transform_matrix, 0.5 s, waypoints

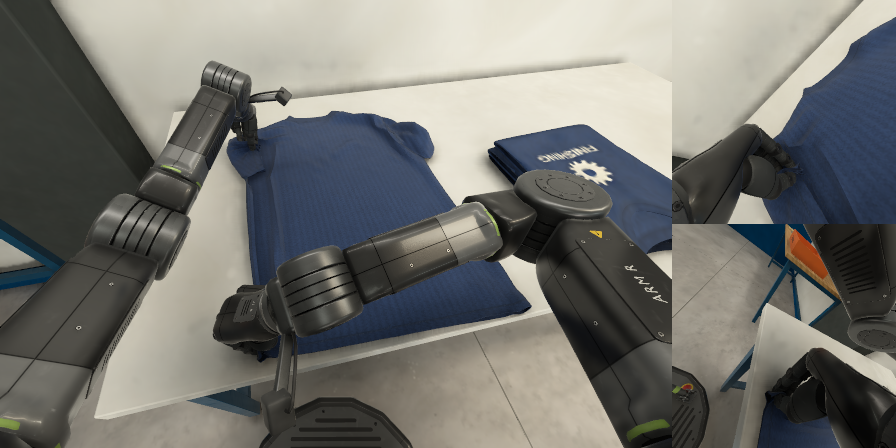R 268 122 16, 0 0 -100, 14 99 0, 0, tips 15 39 124, 23 49 125, 5 49 126, -12 47 122, -28 49 109. L 762 219 26, -1 9 -100, -99 -17 -1, 0, tips 16 -36 125, 23 -50 126, 3 -48 125, -12 -46 122, -28 -88 110. Base. Head 0 43. Camera 153 1 464, 61 0 -79, 0 -100 0
right matrix: -0.990 0.140 -0.001 0.268 0.140 0.990 -0.001 0.122 0.001 -0.001 -1.000 0.016; gripper: 0.000; thumb: 0.015 0.039 0.124; index: 0.023 0.049 0.125; middle: 0.005 0.049 0.126; ring: -0.012 0.047 0.122; little: -0.028 0.049 0.109
left matrix: 0.171 -0.985 -0.005 0.762 -0.981 -0.170 0.093 0.219 -0.093 -0.011 -0.996 0.026; gripper: 0.000; thumb: 0.016 -0.036 0.125; index: 0.023 -0.050 0.126; middle: 0.003 -0.048 0.125; ring: -0.012 -0.046 0.122; little: -0.028 -0.088 0.110
base: 0.000 0.000 0.000
head: -0.001 0.753

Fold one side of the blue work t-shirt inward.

right matrix: -0.989 0.149 -0.002 0.269 0.149 0.989 -0.002 0.114 0.002 -0.002 -1.000 0.038; thumb: 0.018 0.067 0.110; index: 0.018 0.031 0.116; middle: 0.005 0.040 0.121
left matrix: 0.117 -0.988 0.099 0.762 -0.992 -0.112 0.054 0.205 -0.042 -0.105 -0.994 0.084; thumb: 0.018 -0.068 0.110; index: 0.019 -0.032 0.117; middle: 0.005 -0.040 0.120; little: -0.028 -0.089 0.110
